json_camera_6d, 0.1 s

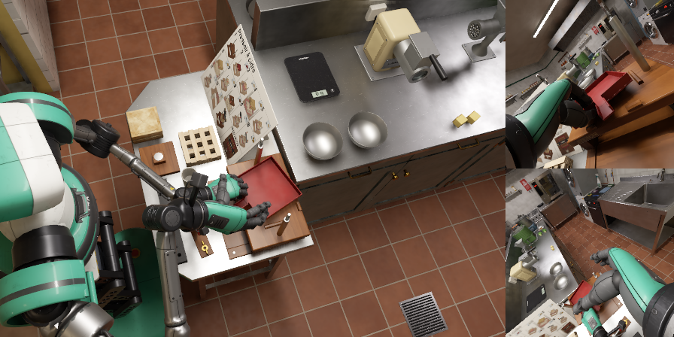R -19 54 956, 29 -45 85, 82 57 2, 96, tips 15 -12 123, 21 106 124, 4 106 125, -13 107 122, -28 104 102. L -38 86 1388, 38 14 91, -84 47 28, 0, tips 16 -41 124, 19 -57 125, 5 -52 125, -13 -50 121, -28 -53 109. Base. Camera 1424, 9 -42 -90
{"right": {"position": [-0.019, 0.054, 0.956], "rotation": [0.488, -0.694, -0.529, 0.824, 0.566, 0.018], "gripper": 0.096, "thumb": [0.015, -0.012, 0.123], "index": [0.021, 0.106, 0.124], "middle": [0.004, 0.106, 0.125], "ring": [-0.013, 0.107, 0.122], "little": [-0.028, 0.104, 0.102]}, "left": {"position": [-0.038, 0.086, 1.388], "rotation": [0.388, 0.873, -0.295, -0.839, 0.467, 0.279], "gripper": 0.000, "thumb": [0.016, -0.041, 0.124], "index": [0.019, -0.057, 0.125], "middle": [0.005, -0.052, 0.125], "ring": [-0.013, -0.050, 0.121], "little": [-0.028, -0.053, 0.109]}, "base": [0.000, 0.000, 0.000]}

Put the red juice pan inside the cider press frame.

{"right": {"position": [-0.020, 0.053, 0.956], "rotation": [0.488, -0.694, -0.529, 0.824, 0.566, 0.018], "gripper": 0.096, "thumb": [0.015, -0.012, 0.123], "index": [0.021, 0.106, 0.124], "middle": [0.004, 0.106, 0.125], "ring": [-0.013, 0.107, 0.122], "little": [-0.028, 0.104, 0.102]}, "left": {"position": [-0.040, 0.084, 1.388], "rotation": [0.317, 0.896, -0.311, -0.847, 0.415, 0.332], "gripper": 0.000, "thumb": [0.017, -0.068, 0.111], "index": [0.020, -0.040, 0.118], "middle": [0.004, -0.045, 0.121], "ring": [-0.012, -0.046, 0.119], "little": [-0.027, -0.052, 0.108]}, "base": [0.000, 0.000, 0.000]}
